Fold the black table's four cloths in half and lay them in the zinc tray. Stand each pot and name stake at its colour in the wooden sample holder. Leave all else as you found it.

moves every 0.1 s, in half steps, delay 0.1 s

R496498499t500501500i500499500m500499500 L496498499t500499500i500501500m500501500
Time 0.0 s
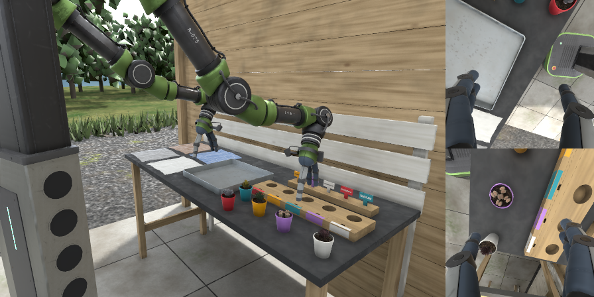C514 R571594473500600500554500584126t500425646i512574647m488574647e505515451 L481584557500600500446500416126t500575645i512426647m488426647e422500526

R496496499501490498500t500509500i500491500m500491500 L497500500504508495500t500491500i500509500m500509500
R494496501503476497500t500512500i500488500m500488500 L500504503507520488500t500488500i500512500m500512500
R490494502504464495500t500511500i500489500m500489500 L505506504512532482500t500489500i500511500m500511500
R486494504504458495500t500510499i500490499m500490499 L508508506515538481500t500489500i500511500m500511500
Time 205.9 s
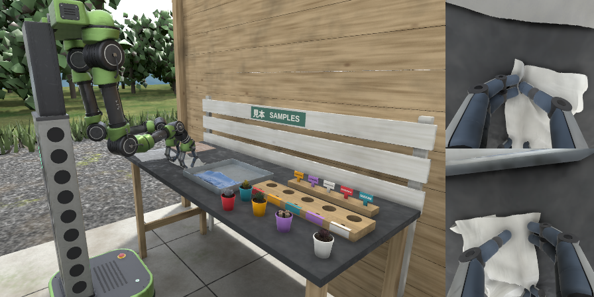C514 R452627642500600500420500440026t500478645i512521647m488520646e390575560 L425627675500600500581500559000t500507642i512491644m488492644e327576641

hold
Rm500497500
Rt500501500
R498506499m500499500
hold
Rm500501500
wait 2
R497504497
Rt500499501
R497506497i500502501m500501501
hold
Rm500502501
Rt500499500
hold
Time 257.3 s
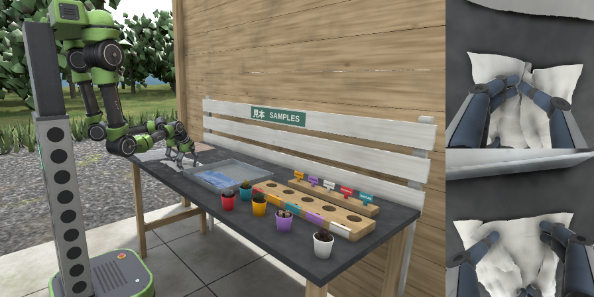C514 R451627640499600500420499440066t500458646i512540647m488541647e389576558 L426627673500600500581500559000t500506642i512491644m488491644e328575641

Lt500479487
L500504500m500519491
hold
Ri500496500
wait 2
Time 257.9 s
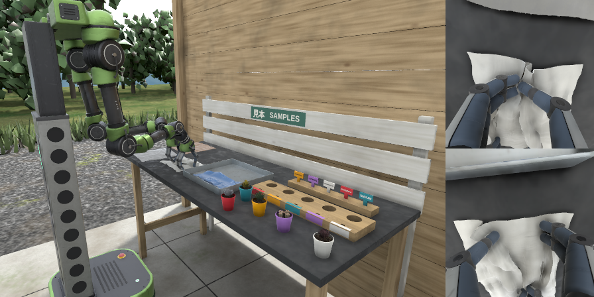C514 R451627640499600499420499440066t500457645i512540647m488541647e389575558 L426627673500600500581500559000t500506642i512491644m488492644e328575641

R500496500m500500499
R500494500503500497500i500496500
R500490500
R498488499i500501500 Lt500479487
R498488499i500503500
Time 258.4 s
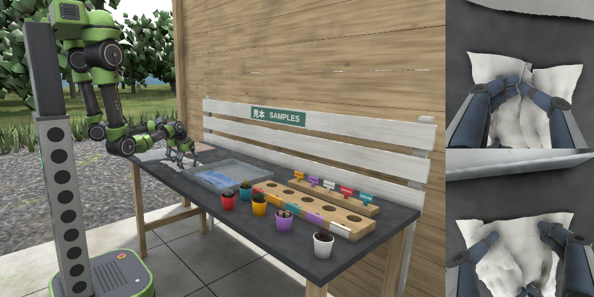C514 R451626640500600501420501440065t500457645i512537647m488541646e389576558 L426627673500600500581501559000t500506642i512491644m488492644e328575641

Ri500504500m500500501
hold
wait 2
R500500500
R502506501
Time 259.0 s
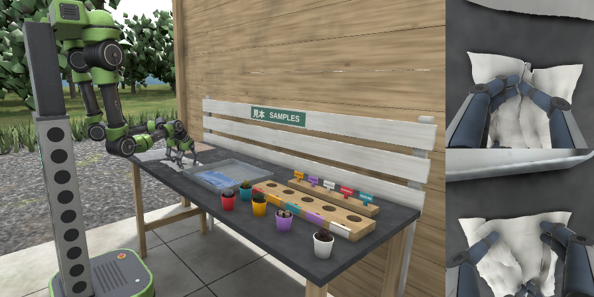C514 R451625640500600501420501440066t500457645i512541647m488541647e389576557 L426627673500600500581500559000t500506642i512491644m488492644e328575641

R502512501
R502514501
R502514501
R502512501
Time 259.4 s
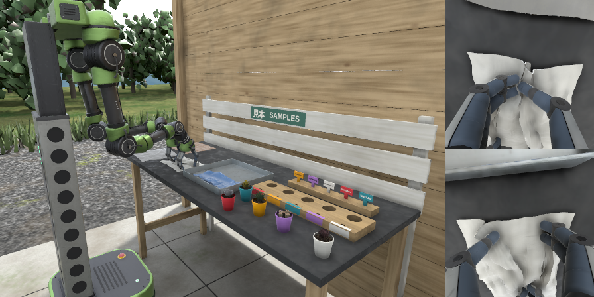C514 R451626640500600501420501440067t500457645i512541647m488541647e389576558 L426627673500600500581500559000t500506642i512491644m488492644e328575641

R500510500t500501500
Rm500499500
R498506499
Rm500498500
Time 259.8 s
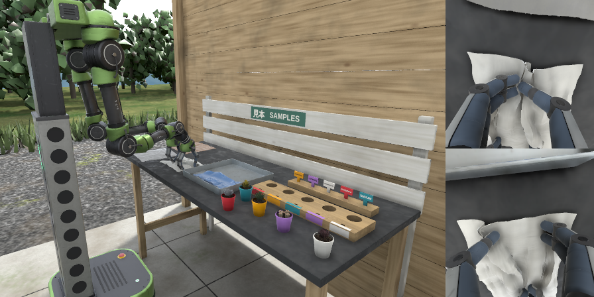C514 R451627640500600500420500440067t500458645i512542646m488542647e390575558 L426627673500600500581500559000t500506642i512491644m488492644e328575641

R498504499
hold
Rt500504500i500497500m500497500
Rt500512498i500491499m500491499
Rt500519496i500485498m500485498
Rt500517496i500484498m500484498
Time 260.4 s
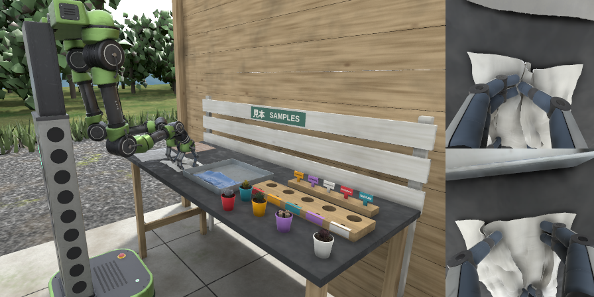C514 R451627640500600500420500440057t500465645i512540646m488539646e389576558 L426627673500600500581500559000t500506642i512491644m488492644e328575641

Rt500511498i500486499m500488499
R500502500501500498500t500487503i500504502m500506502
R500500500500500500500i500508503 L500500500
Ri500509502m500510501
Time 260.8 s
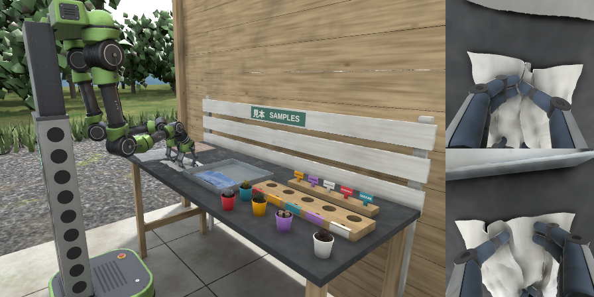C514 R451627640500600500420500440042t500471644i512531646m488529646e389576558 L426627673500600500581500559000t500506642i512491644m488492644e328575641

Ri500509502m500508501
Ri500509501m500507500 L498500499
R495502496i500510501
Ri500510501
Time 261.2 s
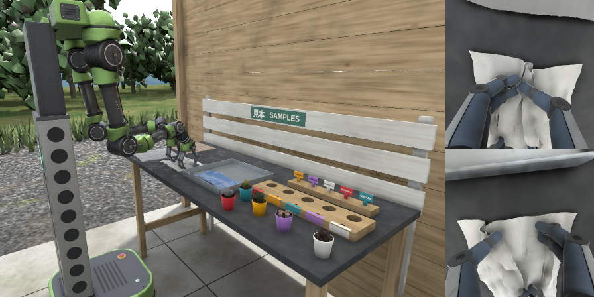C514 R452627641500600500420500440056t500462645i512533646m488537647e390575558 L426627673500600500581500559000t500506642i512492644m488492644e328575641

Ri500510501
R497504497m500498500
hold
R497506497
Rt500503500i500501500m500496500
Rt500506500i500497500m500496500
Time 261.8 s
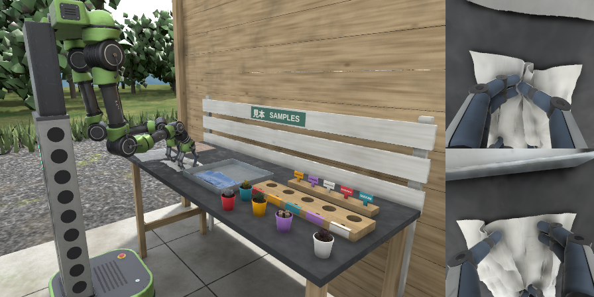C514 R452627640500600500420500440058t500462645i512536647m488538647e389575558 L426627673500600500581500559000t500505641i512492644m488492644e328575641

Rt500518496i500487498m500487498
Rt500527491i500478495m500478495
R498504499t500525492i500477495m500478495
Rt500513497i500482497m500486498
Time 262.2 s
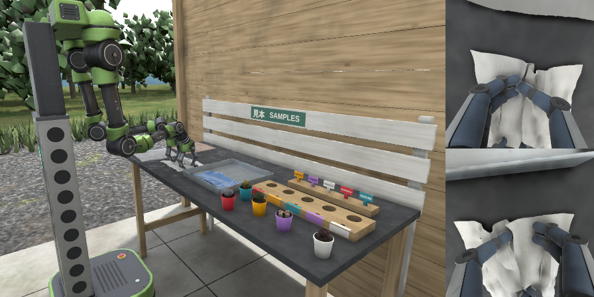C514 R451627640500600500420500440023t500483640i512523644m488522644e389576558 L426627673500600500581500559000t500505641i512492644m488493644e328575641

Rt500501503i500494501m500496501
R498500499t500477508i500517505m500516505
R498498499m500517504 L498498499
Ri500519503m500516503
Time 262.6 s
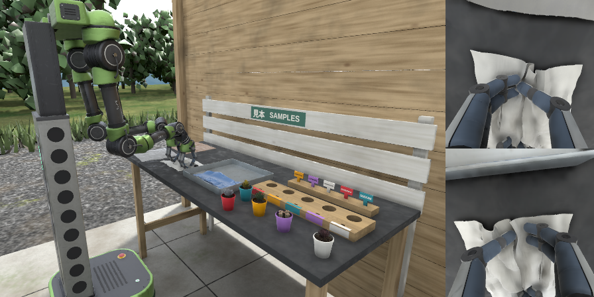C514 R452627640500600500420500440022t500479644i512518644m488520645e389576558 L426627673500600500581500559000t500505641i512492644m488493644e328575641

Rt500491501i500516502m500512502
Rt500495500i500513501m500510501
Ri500512501m500509501
Rt500499500m500509501
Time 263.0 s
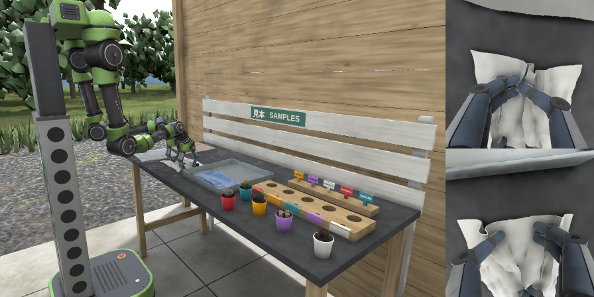C514 R452627641500600500420500440046t500467646i512531646m488529646e389575558 L426627673500600500581500559000t500505641i512492644m488493644e328575641

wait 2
R497506497i500505502
Rt500501500i500504502
hold
Ri500503502m500504501
Rm500502501
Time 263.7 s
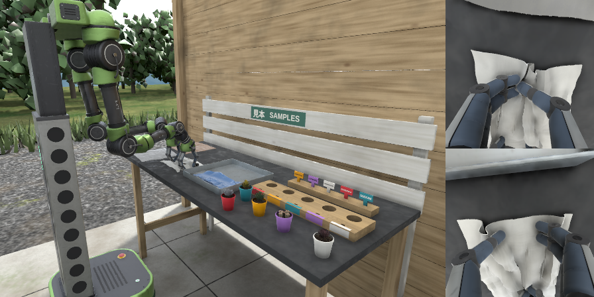C514 R452627641500600500420500440050t500468646i512533647m488535647e390575558 L426627673500600500581500559000t500505641i512492644m488493644e328575641

R497506497m500501501
Ri500502501
R497506497m500499500
R497504497i500502501
Ri500501501m500498500
hold
Rm500498500
R499506497i500501500m500497499
hold
R499504497
Ri500500501m500498500
R499504497m500499500
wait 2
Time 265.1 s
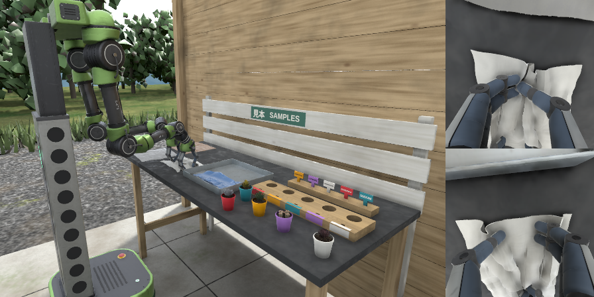C514 R451627640500600500420500440047t500468646i512532647m488531646e389575558 L426627673500600500581500559000t500505641i512492644m488493644e328575641

Ri500499500
hold
hold
hold
Ri500498501m500501500
R499506497
hold
R499504497
hold
Ri500498501
hold
hold
hold
hold
Ri500497500
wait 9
Ri500497499
hold
hold
hold
hold
hold
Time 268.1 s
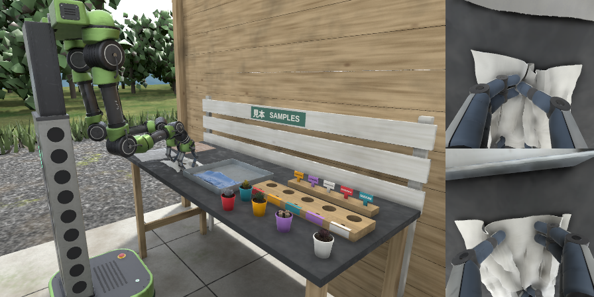C514 R451627640500600500420500440047t500468646i512532647m488531646e389576558 L426627673500600500581500559000t500505641i512492644m488493644e328575641

hold
R500504500i500496501
hold
Rm500500501
hold
hold
hold
hold
R499504497
Rm500500499
Ri500495500
hold
hold
hold
Ri500496499
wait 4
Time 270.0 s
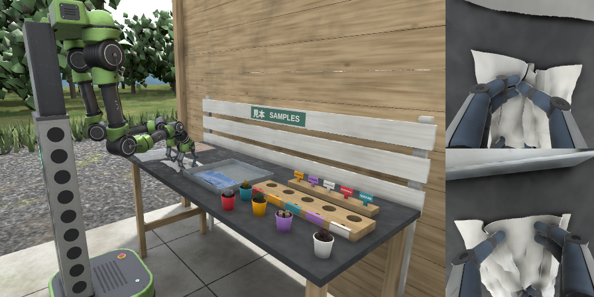C514 R451627640500600500420500440046t500468646i512531646m488531646e389576558 L426627673500600500581500559000t500505641i512492644m488493644e328575641

hold
Ri500496500
R500504500
hold
hold
hold
hold
hold
Ri500496501
hold
hold
Ri500495500
hold
R501504498
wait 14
Ri500495499
hold
hold
hold
hold
hold
hold
Ri500495500
R500504500
hold
hold
hold
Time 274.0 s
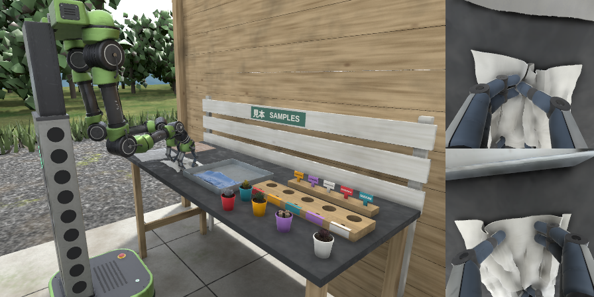C514 R451627640499600500420499440046t500468646i512531646m488531646e389575558 L426627673500600500581500559000t500505641i512492644m488493644e328575641

hold
hold
Ri500494500
hold
hold
hold
hold
hold
R501502498
hold
R501504498
Ri500494500
hold
hold
R500504500
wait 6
R501502498
hold
R501504498
hold
hold
Ri500494499
R500504500
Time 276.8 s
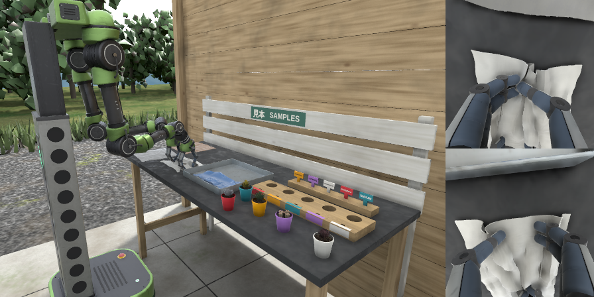C514 R451627640499600500420499440046t500468646i512531647m488531646e389575558 L426627673500600500581500559000t500505641i512492644m488493644e328575641

hold
hold
hold
hold
hold
hold
hold
hold
hold
Ri500495500
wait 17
Ri500494499
hold
hold
R500504500
hold
hold
hold
hold
hold
Ri500494500
hold
hold
hold
hold
hold
hold
hold
hold
hold
hold
hold
hold
R501502498
hold
R500504500i500494500
hold
hold
hold
hold
hold
hold
hold
R501502498
hold
R501504498
hold
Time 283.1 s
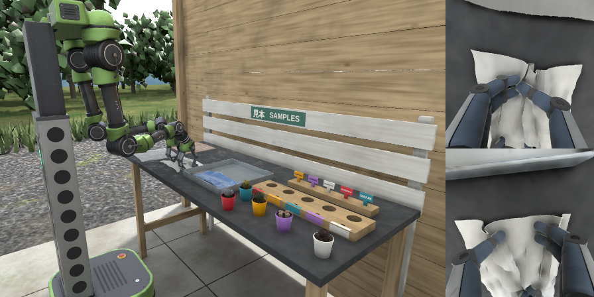C514 R451627640499600500420499440046t500468646i512531647m488531646e389576558 L426627673500600500581500559000t500505641i512492644m488493644e328575641

hold
hold
R500504500
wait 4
R500500500t500497500i500498500m500503501
hold
Ri500499500
R501498498i500499500m500501500
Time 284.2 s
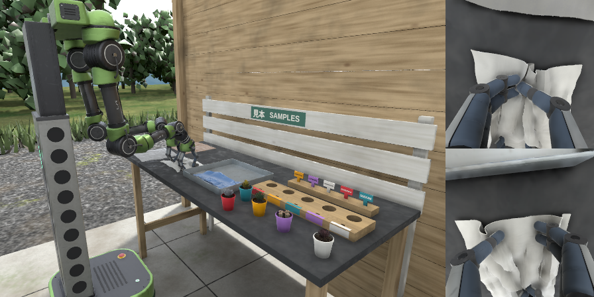C514 R451627640499600500420500440050t500466646i512532647m488533647e389576558 L426627673500600500581500559000t500504641i512492644m488493644e328576641

Ri500500499
hold
Ri500501500
Ri500502500
hold
Ri500502500
R498502499
R498506499
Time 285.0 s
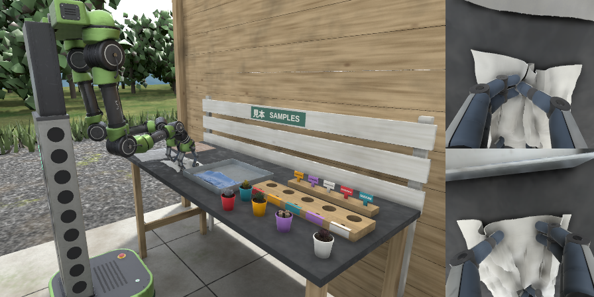C514 R451627640500600500420500440051t500465646i512533646m488534647e389576558 L426627673500600500581500559000t500504641i512492644m488493644e328575641

R498508499
R498510499
R498508499
R498506499i500501501
